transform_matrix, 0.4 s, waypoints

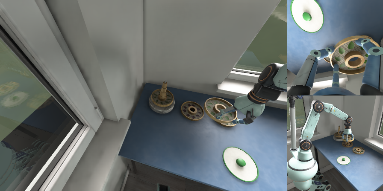R 421 -114 960, -1 -1 -100, 78 63 -1, 76, tips 0 -10 148, 54 35 146, -53 35 146. Base. Camera 53 229 1437, 64 16 -75, 24 -97 0
matrix: -0.631 0.776 -0.007 0.421 0.776 0.631 -0.006 -0.114 -0.001 -0.009 -1.000 0.960; gripper: 0.076; thumb: 0.000 -0.010 0.148; index: 0.054 0.035 0.146; middle: -0.053 0.035 0.146
base: 0.000 0.000 0.000

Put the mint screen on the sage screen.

matrix: -0.728 0.686 -0.010 0.460 0.686 0.728 0.001 -0.026 0.008 -0.007 -1.000 0.996; gripper: 0.079; thumb: 0.000 0.004 0.141; index: 0.063 0.029 0.145; middle: -0.063 0.029 0.145
